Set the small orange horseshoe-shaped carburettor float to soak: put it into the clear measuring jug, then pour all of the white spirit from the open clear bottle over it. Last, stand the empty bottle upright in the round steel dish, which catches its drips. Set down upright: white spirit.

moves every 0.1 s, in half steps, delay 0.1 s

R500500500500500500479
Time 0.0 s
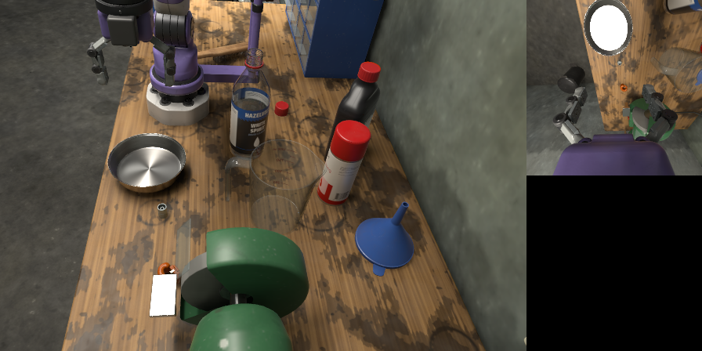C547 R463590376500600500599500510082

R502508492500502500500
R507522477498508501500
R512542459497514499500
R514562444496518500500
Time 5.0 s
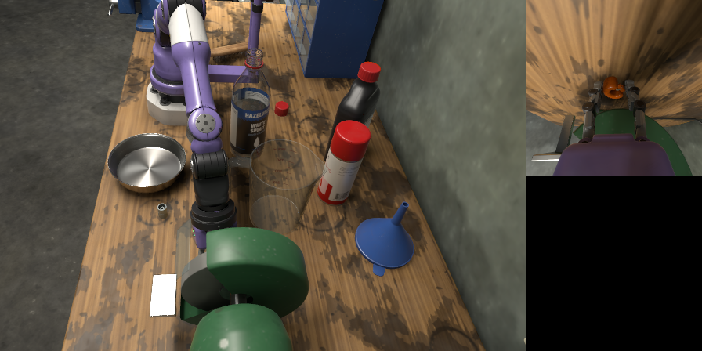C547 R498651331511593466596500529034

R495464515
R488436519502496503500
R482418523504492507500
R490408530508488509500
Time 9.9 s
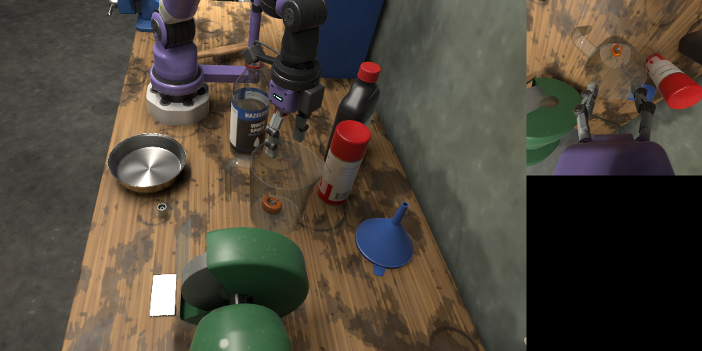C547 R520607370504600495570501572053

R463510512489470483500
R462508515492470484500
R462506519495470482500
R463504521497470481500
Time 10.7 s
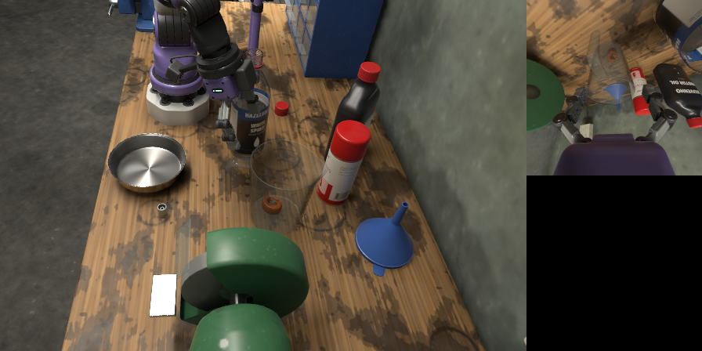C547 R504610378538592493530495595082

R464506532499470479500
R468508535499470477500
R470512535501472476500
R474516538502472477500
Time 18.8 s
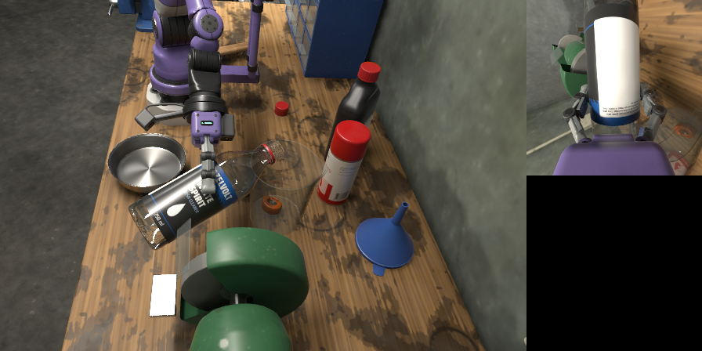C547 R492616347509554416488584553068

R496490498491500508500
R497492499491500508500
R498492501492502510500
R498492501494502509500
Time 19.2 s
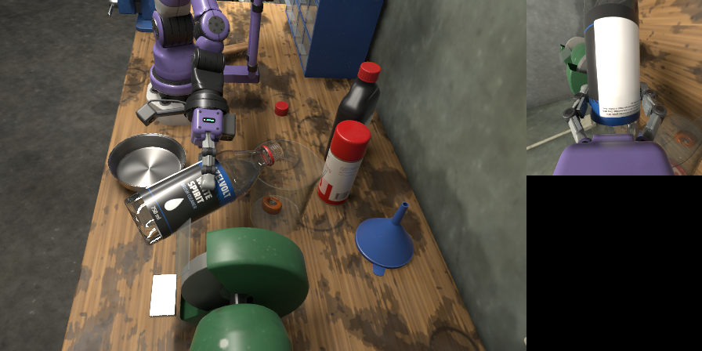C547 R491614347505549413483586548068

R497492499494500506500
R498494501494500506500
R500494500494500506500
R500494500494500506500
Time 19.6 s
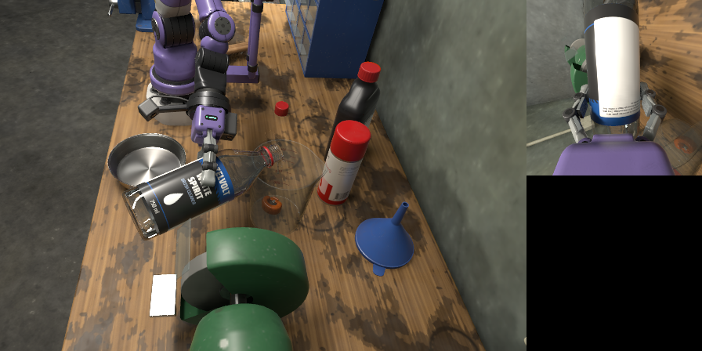C547 R491613347502546411479587544068

R498492501494500506500
R500492500494500506500
R500492500494500506500
R501492502494500506500
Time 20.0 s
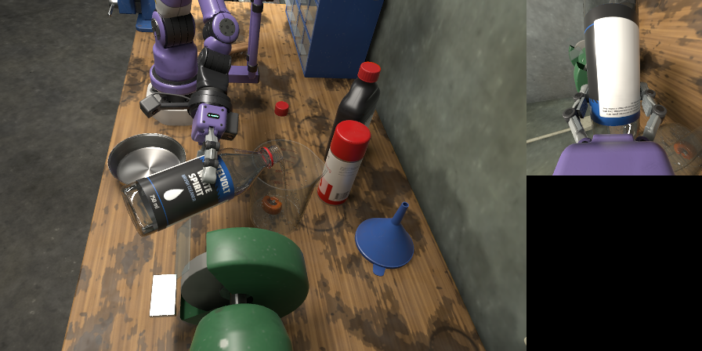C547 R490612347500542409475588541068

R498492501494502506500
R498494501496502505500
R500494500496500505500
R501492502495500508500
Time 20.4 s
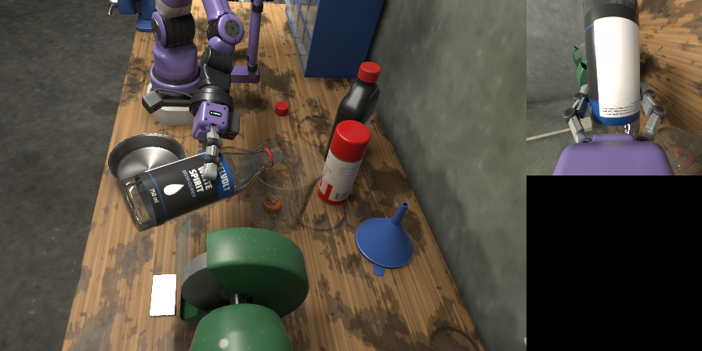C547 R490610347498539408472588538069

R501492502495500508500
R500494500494500506500
R500494500496500505500
R501492502496500505500
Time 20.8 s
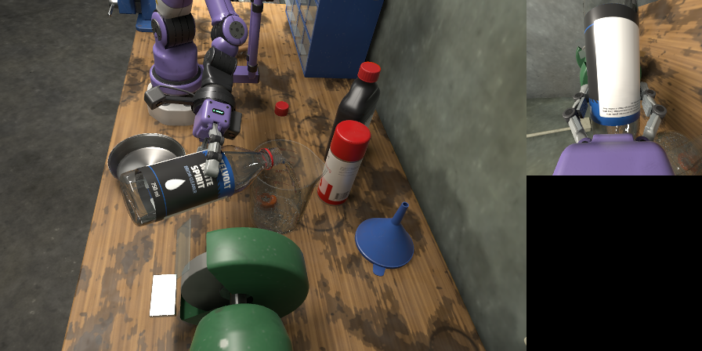C547 R490609347496535407467588535068

R501492502494500506500
R501494502494500506500
R501492502496500505500
R501492502497500507500
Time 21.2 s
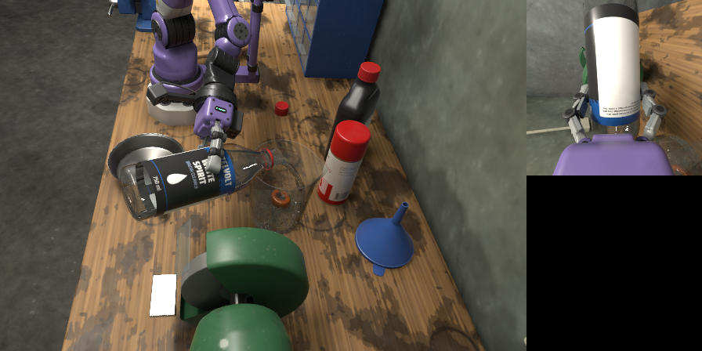C547 R491608347494532405463588531068

R500492500495500508500
R503494501496500505500
R503494501496500505500
R501494502496500505500
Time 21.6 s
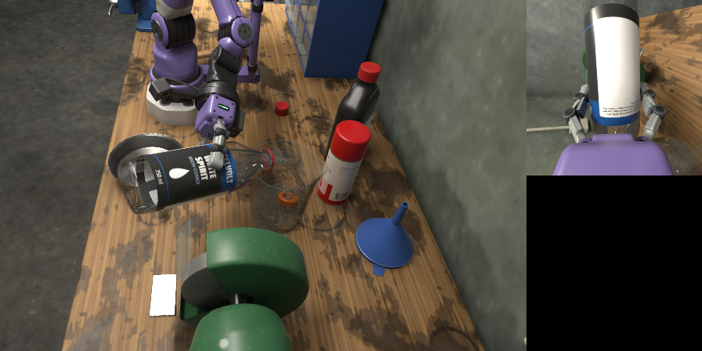C547 R491606348493529404459587529068

R501492502496500505500
R503492501495500508500
R503494501495500508500
R502494503496500505500
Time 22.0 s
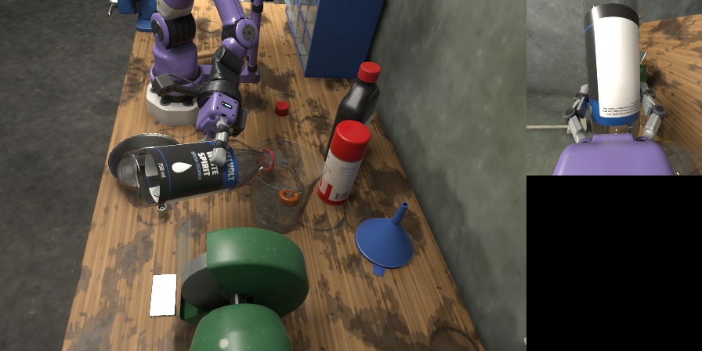C547 R491605348492525404455585526068

R502494503496500505500
R503492501496500505500
R504492502495500508500
R504492502495500508500
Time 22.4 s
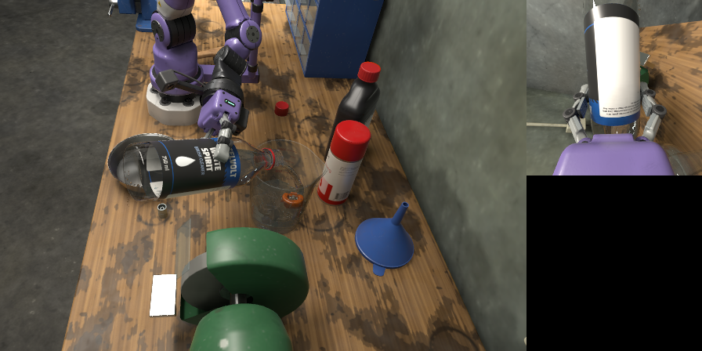C547 R492603348491521403451584523068

R504490502494500509500
R507488503492500510500
R508488505493500511500
R509486506491500513500
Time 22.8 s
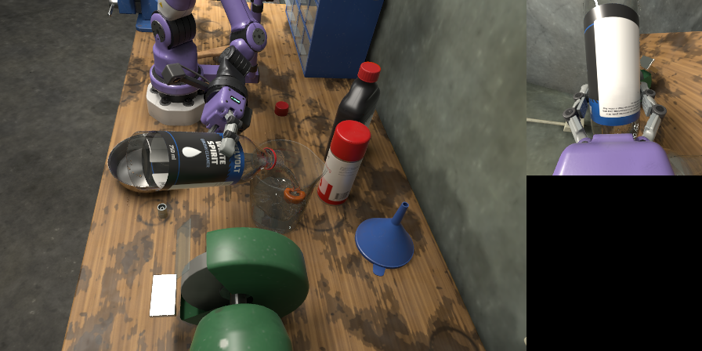C547 R493601349489516402445581519068

R511484507489500516500
R511482507487500517500
R513482509489500516500
R514482508489500516500
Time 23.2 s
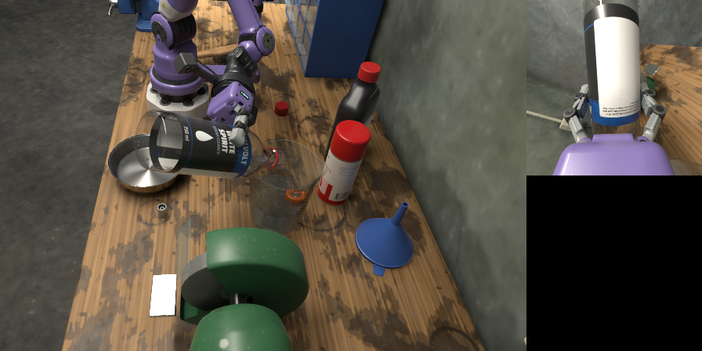C547 R495597351488506401435575513068

R511484507488500515504
R511488507490500511500
R508494505495500508500
hold
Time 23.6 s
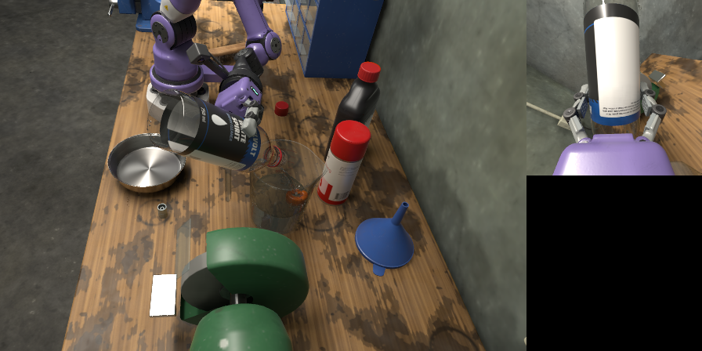C547 R498594352488498401428569507068

hold
hold
hold
hold
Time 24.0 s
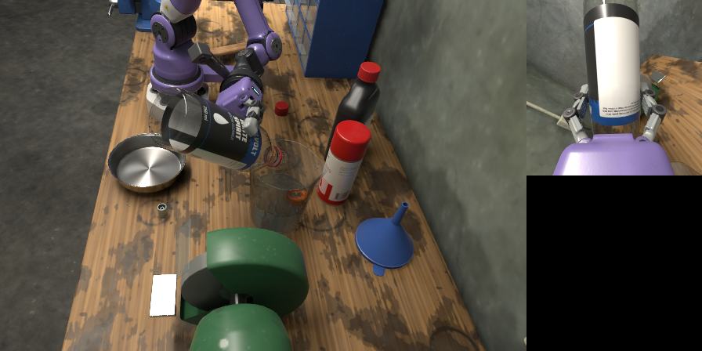C547 R498594352488498401428569507068

hold
hold
hold
hold
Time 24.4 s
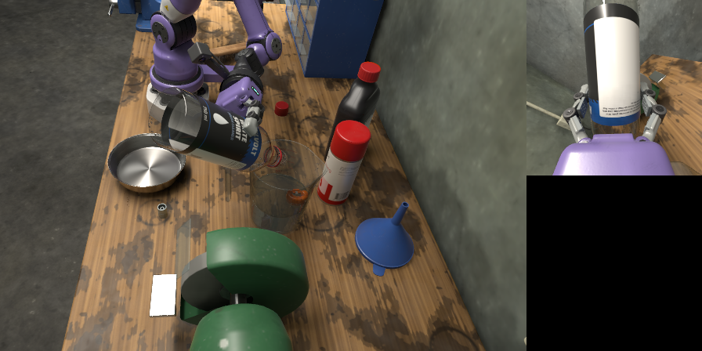C547 R498594352488498401428569507068

hold
hold
hold
hold
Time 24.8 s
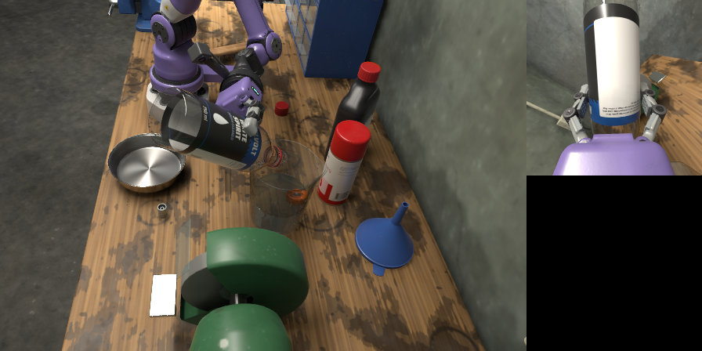C547 R498594352488498401428569507068

hold
hold
hold
hold
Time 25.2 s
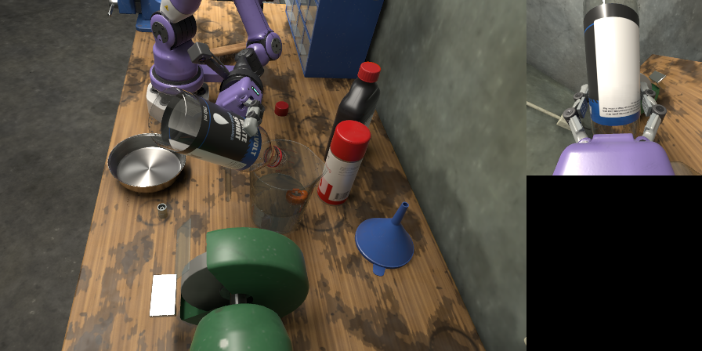C547 R498594352488498401428569507068

hold
hold
R492504503500502493500
R484512505502504485500
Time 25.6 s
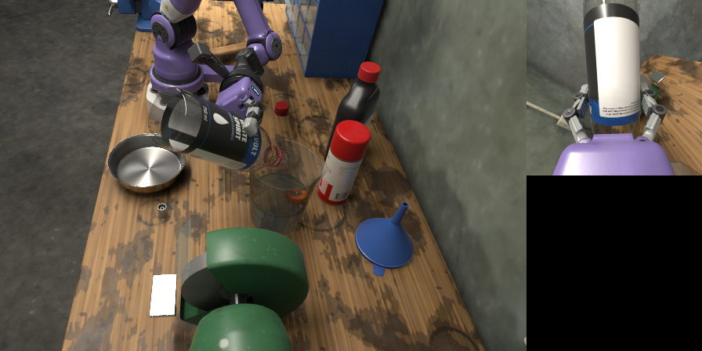C547 R498594352487498401428569508068

R477518508504508476500
R470524509504512469500
R470526512505512466500
R473526513504512465500
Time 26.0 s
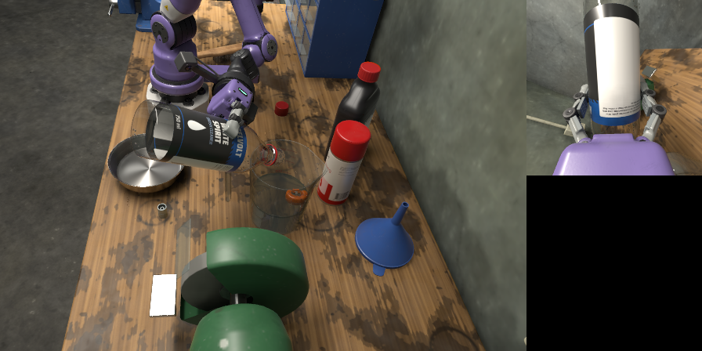C547 R492599354481503402444582514068

R475526513502514466500
R476526515500514467500
R480522517499514465500
R485520517499514465500
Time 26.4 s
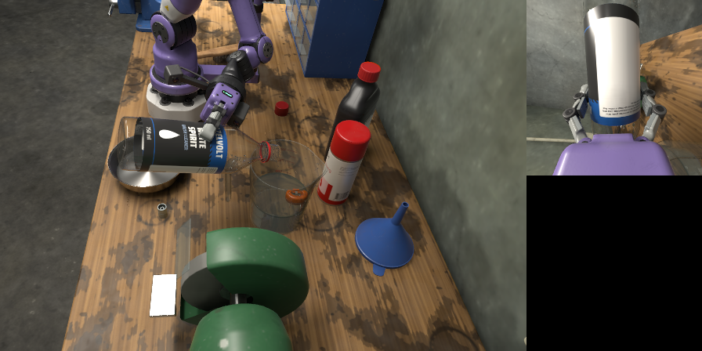C547 R487604358473510404469593519068

R487516517497514466500
R487512517496514467500
R486508516496516467500
R484504515493516467500
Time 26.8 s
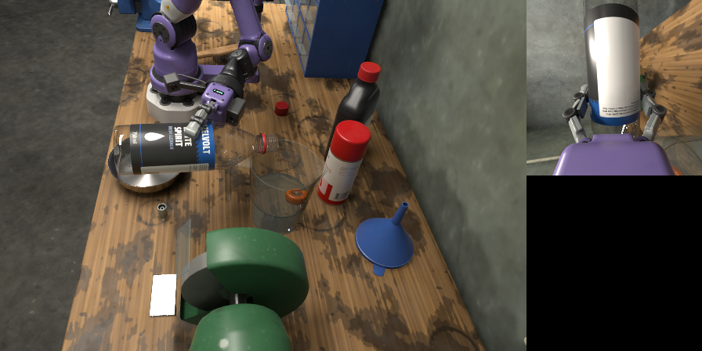C547 R484608362467516407497598518068

R478500514491518468500
R474498512492518469500
R474498512492520469500
R477498512491520470500
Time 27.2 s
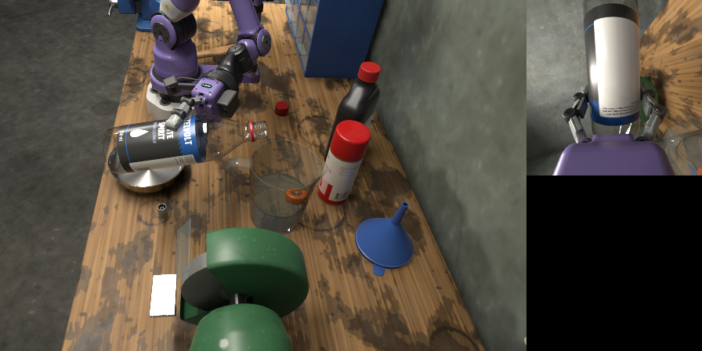C547 R479608364459520411523597511068

R477498512489520471500
R477500512489520471500
R477500512489522471500
R475500513489522471500
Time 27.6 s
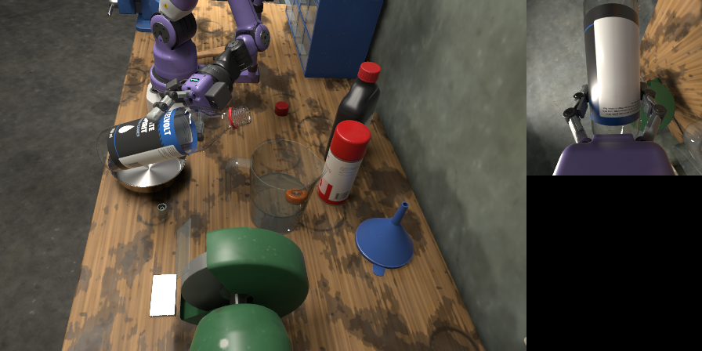C547 R474607367450524417545589498068

R475498513489522471500
R478500514487522473500
R479500516487522473500
R479500516488522474500
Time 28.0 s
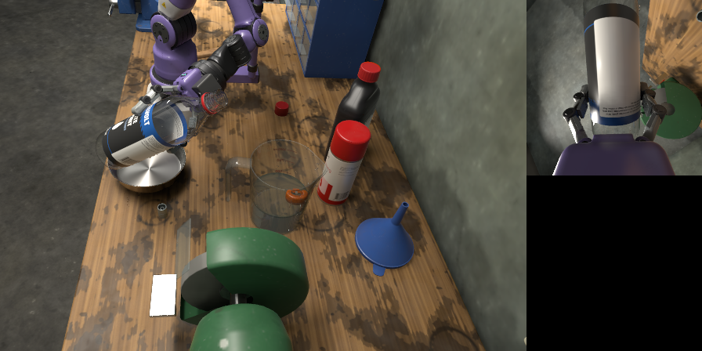C547 R469607370442528423562576481068

R479500516487522475500
R480500517486522474500
R482500516486522474500
R483500518487524475500
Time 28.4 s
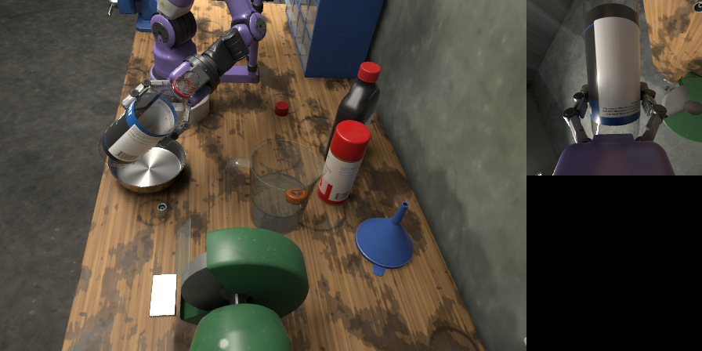C547 R464607374436533430571559463068

R484500520487524475500
R484500520487524475500
R484502520485524476500
R487504520485524476500
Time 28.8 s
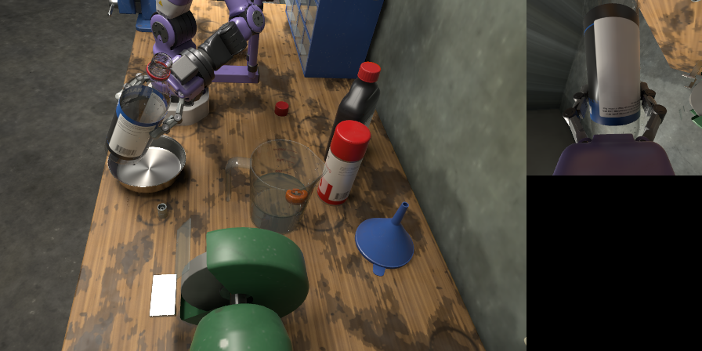C547 R460607378431539439573540444068

R488504522485524476500
R489506524484526479500
R492508524485526481500
R494510525485528481500
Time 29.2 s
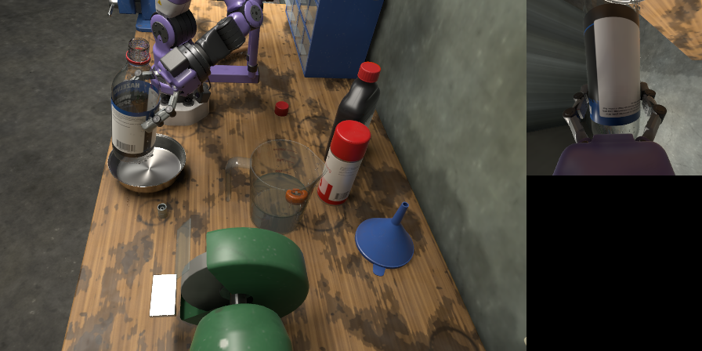C547 R458609383427544447565520427068

R497516528484528482500
R499524529486528485500
R501524521489524490500
R501518513494516494500
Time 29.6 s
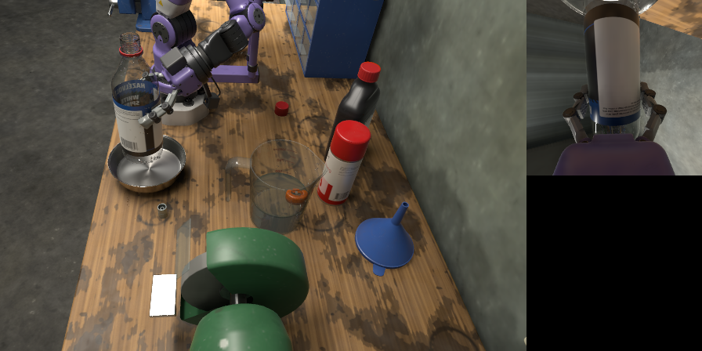C547 R457613389423548458550504413068

R501510509498508497500
hold
hold
hold
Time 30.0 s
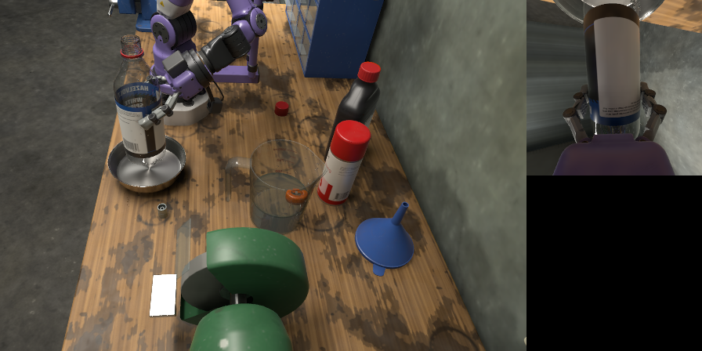C547 R457615391422549461545501411068

R500512500500502500500
R498524501499504498500
R498530501499506498500
R498534501499506498500
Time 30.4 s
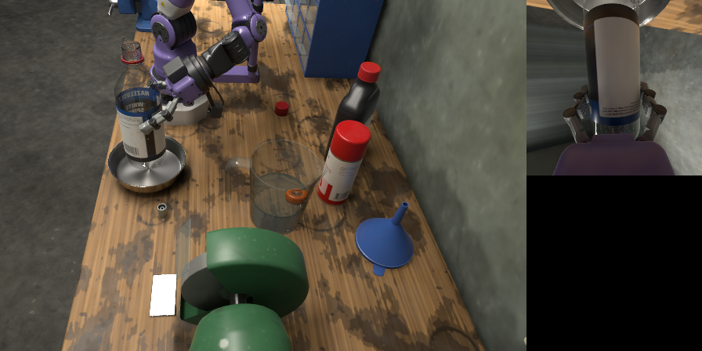C547 R457618391421549463543500410068

R498528501500504500500
R498520501500504500500
R500514500
R500510500
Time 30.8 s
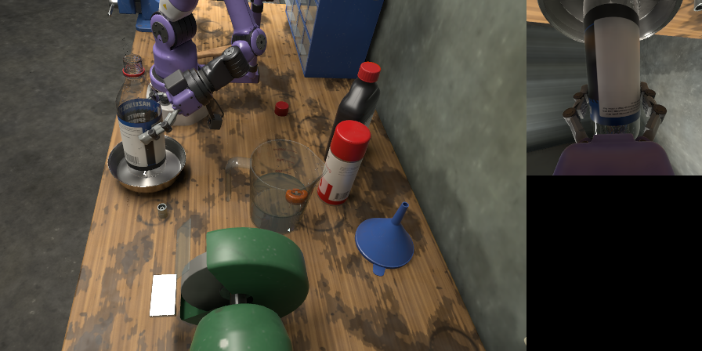C547 R457624391420549466539500408068

hold
hold
R500500500
hold
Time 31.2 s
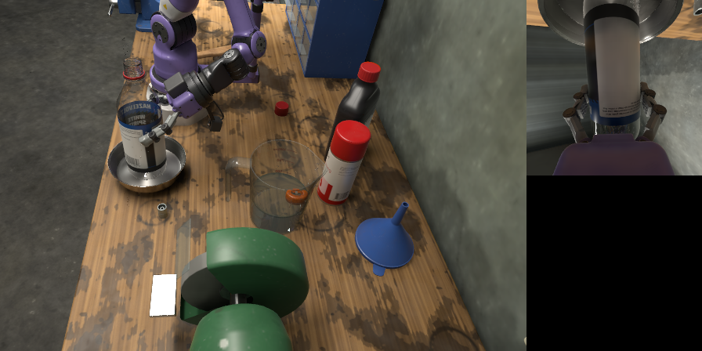C547 R457625391420549466539500408068

R500500500500500500514
hold
hold
hold
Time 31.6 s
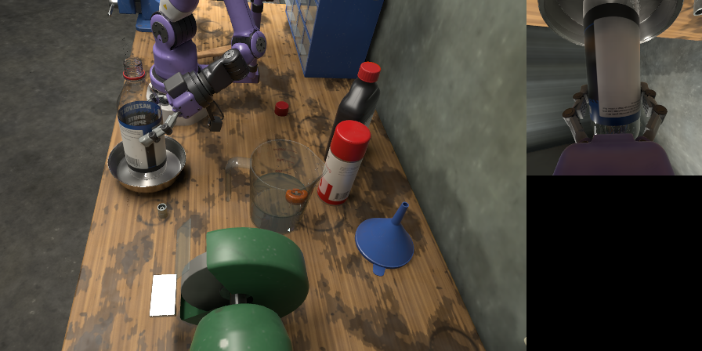C547 R457625391420549466539500408074

hold
hold
R503500501
R513504506502504496500
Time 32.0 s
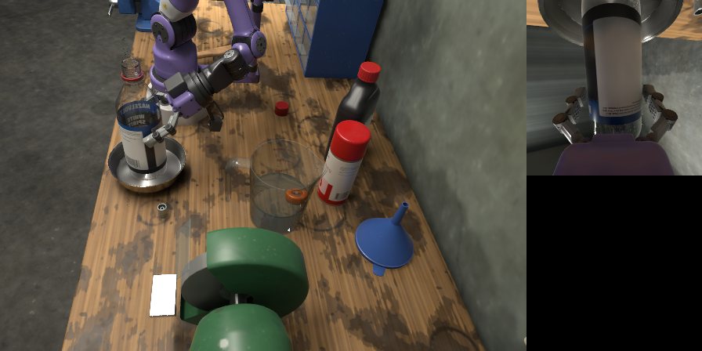C547 R457625391420549466539500408082

R529508512503508493500
R551512517504510491500
R569516520505514485500
R576518518506514484500
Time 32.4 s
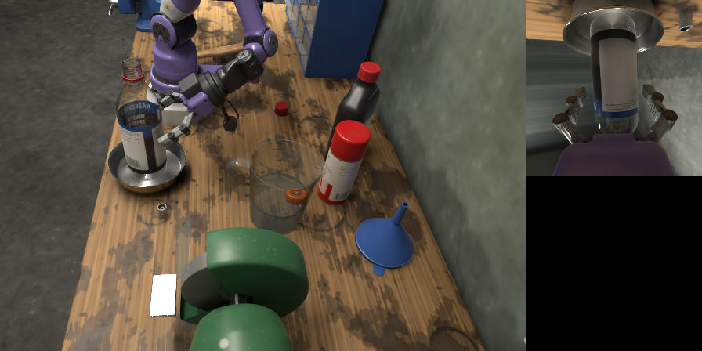C547 R465627394421554472534500406082

R573518515506512484500
R559514510506510487500
R541508505505508492500
R521504503502504496500
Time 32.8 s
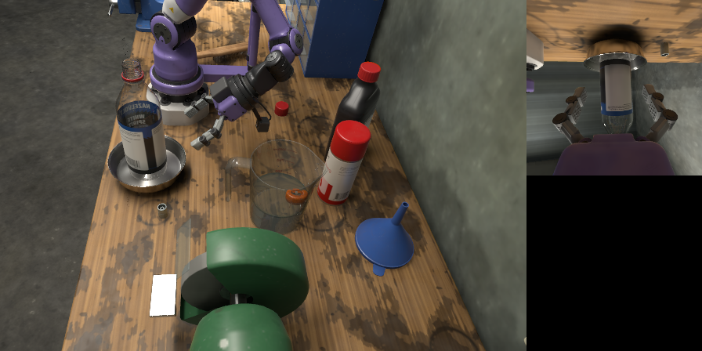C547 R479630397425563481525501403082

hold
hold
hold
hold
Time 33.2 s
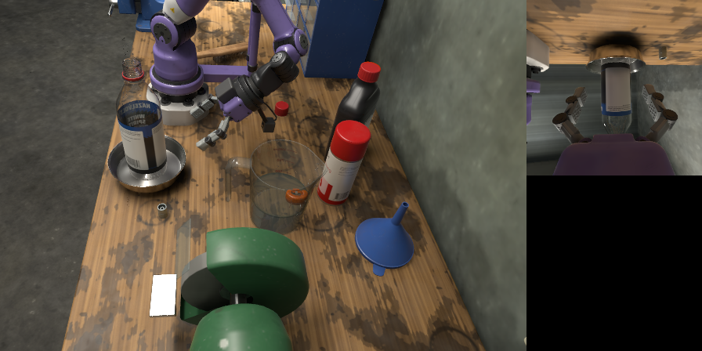C547 R481630398425564482524501403082

hold
hold
hold
hold
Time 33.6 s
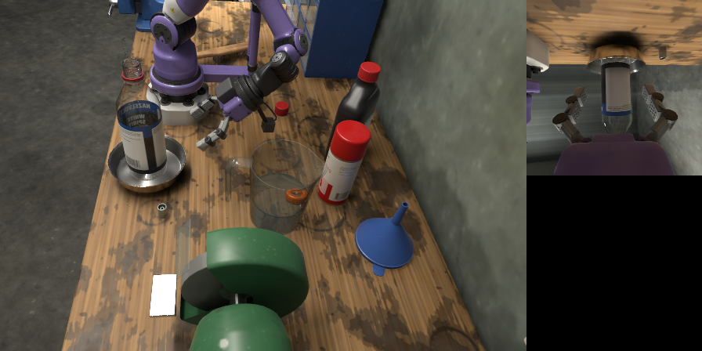C547 R481630398425564482524501403082

hold
hold
hold
hold
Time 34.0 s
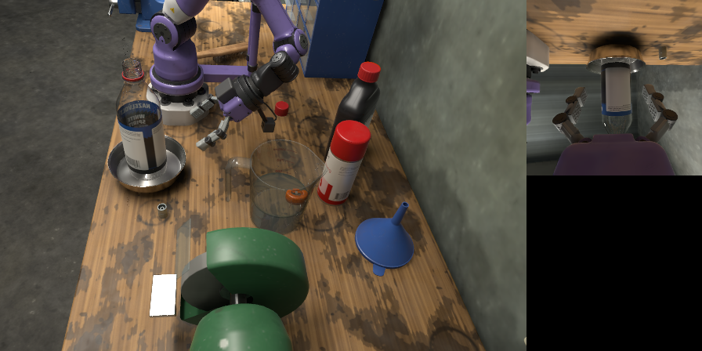C547 R481630398425564482524501403082

hold
hold
hold
hold
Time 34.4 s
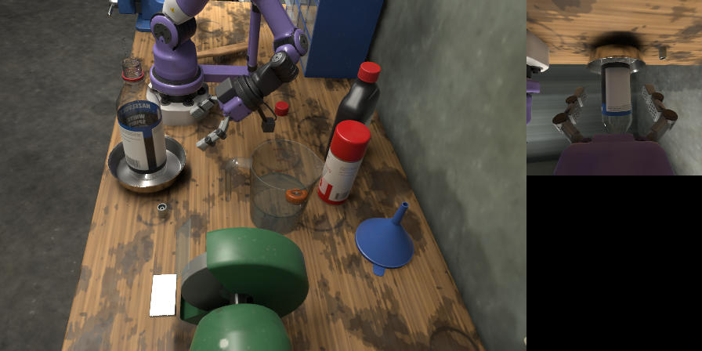C547 R481630398425564482524501403082

hold
hold
hold
hold
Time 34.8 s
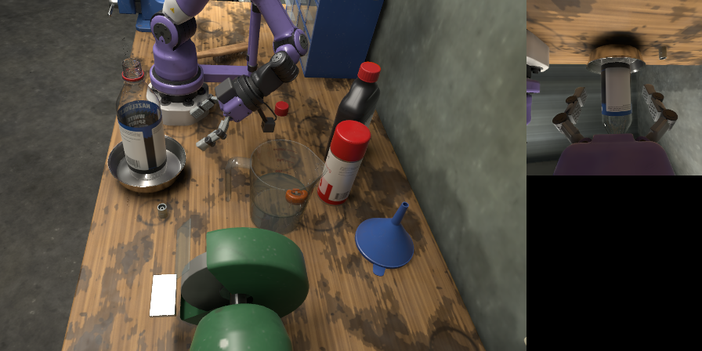C547 R481630398425564482524501403082

done
